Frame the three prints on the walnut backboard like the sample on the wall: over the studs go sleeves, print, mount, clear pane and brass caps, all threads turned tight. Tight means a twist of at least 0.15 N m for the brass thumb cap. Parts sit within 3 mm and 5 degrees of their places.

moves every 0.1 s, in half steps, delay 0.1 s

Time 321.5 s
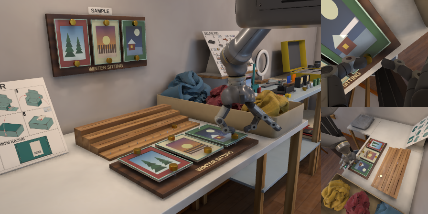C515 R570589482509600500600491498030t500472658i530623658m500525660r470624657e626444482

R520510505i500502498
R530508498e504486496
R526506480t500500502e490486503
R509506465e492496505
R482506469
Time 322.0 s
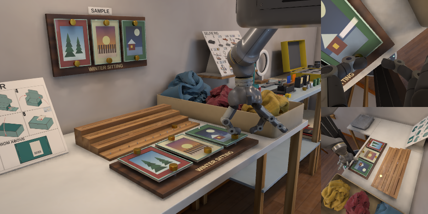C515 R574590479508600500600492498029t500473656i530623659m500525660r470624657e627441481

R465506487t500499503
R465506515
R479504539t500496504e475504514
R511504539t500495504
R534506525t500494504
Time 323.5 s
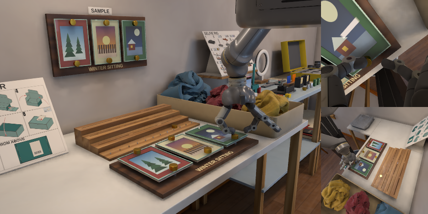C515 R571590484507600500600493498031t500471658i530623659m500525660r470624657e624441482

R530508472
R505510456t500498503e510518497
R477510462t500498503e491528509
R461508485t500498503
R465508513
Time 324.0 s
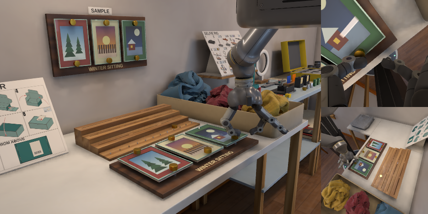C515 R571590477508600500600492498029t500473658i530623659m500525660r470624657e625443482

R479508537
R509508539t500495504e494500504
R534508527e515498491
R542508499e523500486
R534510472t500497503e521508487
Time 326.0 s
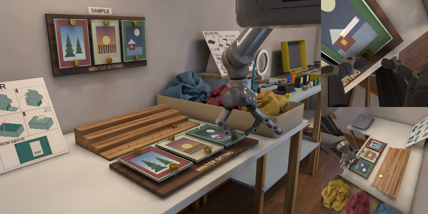C515 R568590481508600500600492498029t500473657i530623659m500525660r470624657e622443484

R534506525t500496504e517498489
R542508499e523500486
R534508472e523508486
R507510458
R481510460t500500502
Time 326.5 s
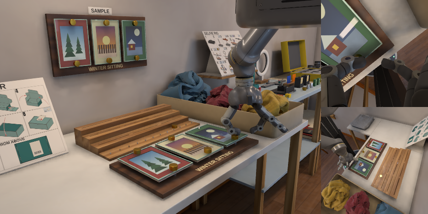C515 R574590480507600500600493498031t500471659i530623659m500525660r470624657e628442480

R463510485t500499502
R459508513e466516524
R481506535
R507506539
R527500520t500494503
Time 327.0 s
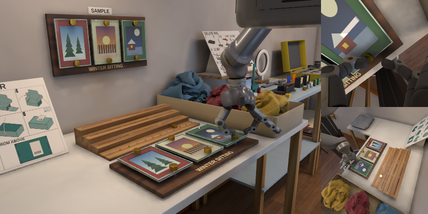C515 R570590483508600500600492498029t500473658i530623659m500525660r470624657e623443483

R528494496500498498500t500495503
R489496485500486502500e500502500
R447498488500474504500t500500501e475516516
R454506493500468502500t500502498
R484514497500470500500t500503498
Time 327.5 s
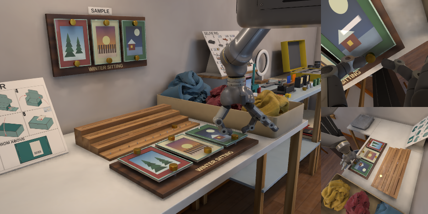C515 R565590481506600501599494515032t500469660i530623659m500525660r470624657e621443484

R500516498500482500500
R502514500t500502499
R500510502
hold
hold
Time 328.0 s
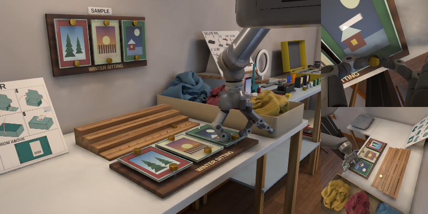C515 R565593481506600501597494523030t500472658i530623659m500525660r470624657e620445485

hold
Rt500505500i500502498m500495501
hold
Rm500495500
Rt500499500m500494500
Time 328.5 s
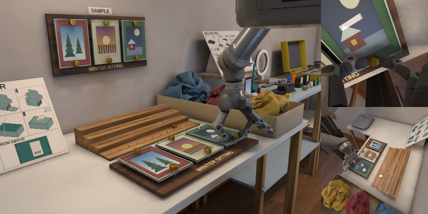C515 R565593481506600501597494523022t500475659i530622659m500521661r470624657e620445485

Rt500499499m500499499
Rt500505497i500501499m500491495r500498501
Rt500511494i500497502m500483490r500495504
Rt500515492i500493505m500477486r500492506
R498500498500504500500i500492506m500479489r500492506
R498502498500512500500i500495504m500480490r500492506e510506497
R498502498500534500500t500514493i500498501m500479489r500492505
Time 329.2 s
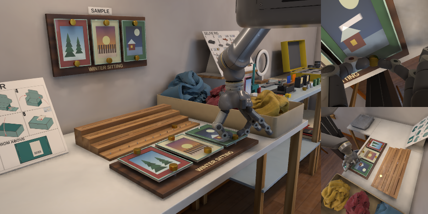C515 R565593481506600501598494521017t500477657i530610669m500517658r470616664e620445485

R498502496500562500500r500492505e519518491
R498502496500580500500r500492505
R498502496500586502500i500495503r500492505e525522486
R498504496500586500500i500493504r500492505e531522484
R498504496500586500500r500492504
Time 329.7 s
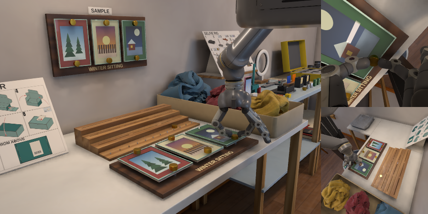C515 R565593481506600498590494457016t500478657i530607670m500517659r470604671e626450482

R496504496500586500500i500495502r500492504
R496504496500586500500i500496502m500478488e500498500
R496504498500566500500i500495502
R496504498500532500500i500495502
hold
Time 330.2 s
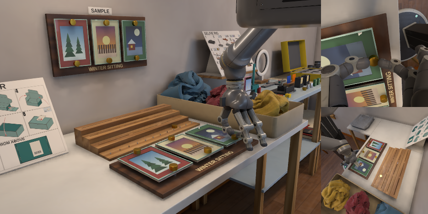C515 R565593480503600495542494410016t500478657i530599675m500517659r470596676e628449481

Ri500497501
hold
R496502498t500507497i500499500m500488495
Rt500499500i500501500m500499500
R496500498t500498500m500501500
Rt500497500m500503500
R498500500t500496500m500505500
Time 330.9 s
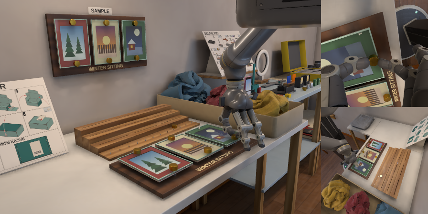C515 R564592480503600495541494409018t500477657i530596676m500518659r470596676e628449481

Rm500504500
Ri500502499m500503500r500502499
Rt500499500i500515492r500515492
Rt500500501i500519489m500502501r500520489
R500494500i500521486r500520488
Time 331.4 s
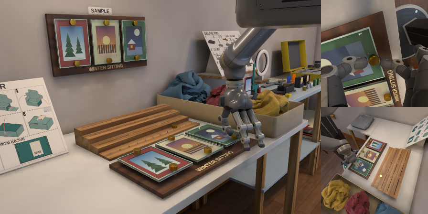C515 R564592480503600495541494409026t500473657i530604672m500522659r470603672e628449481

R500486500i500514490r500515489
R491476507500506502500i500510492
R481466519502516504500i500506495r500505495
R465470538502530504500r500505496e496486502
R446484554501544508500i500503497e491504507
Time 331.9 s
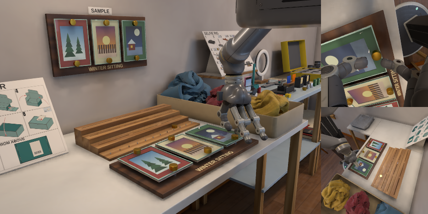C515 R561586483500600495532496405027t500473658i530622659m500524660r470619662e627444481

R435494567501552510500e483518513
R430498573501556510500i500503497r500505496e477526516
R430500573501558512500i500504496e477522516
R430500573501558514500i500504496r500502498e473526516
R430500573499556514500e471530516
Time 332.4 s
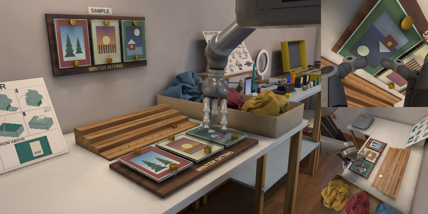C515 R542585502489599499480496402027t500473658i530622659m500524660r470624657e620450486

R428500573497556514500i500504496e471530516
R430500575497554514500i500503497
R430502573497546514500
R431502571499532510500e453532519
R437506566500518506500e451536516
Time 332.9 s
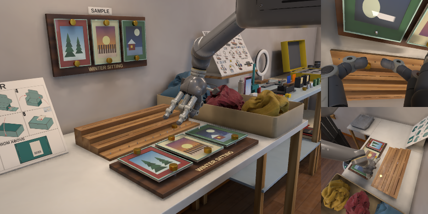C515 R522585523477597503437488423027t500473658i530621660m500524660r470625657e608458491

R448516552e451536514
R467528536502502500500i500503497e461536509
R483532519
R495526508
R500518500i500503497
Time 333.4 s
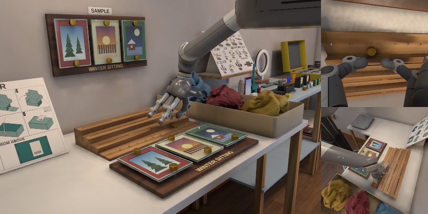C515 R511591534476597504432486428027t500473658i530620661m500524660r470625657e599467493

hold
hold
Ri500503497
hold
R500504500i500503497
R502510500i500507494
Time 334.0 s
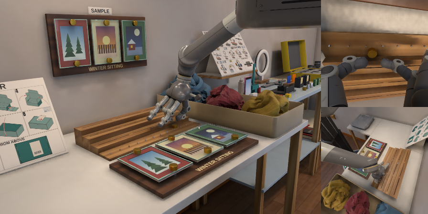C515 R511593534476597505432487427027t500473658i530618663m500524660r470625657e599468493

R502516500
R500522500500500502500
R500522498i500503497
R502516500
R500510500
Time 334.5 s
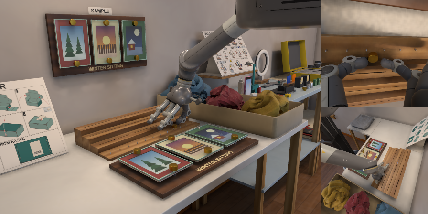C515 R512598534475597504433486427027t500473658i530624657m500524660r470625657e598471493

hold
hold
hold
Rt500509500m500492500
Rt500501500m500499500
Rt500503499i500494505m500496499r500495504
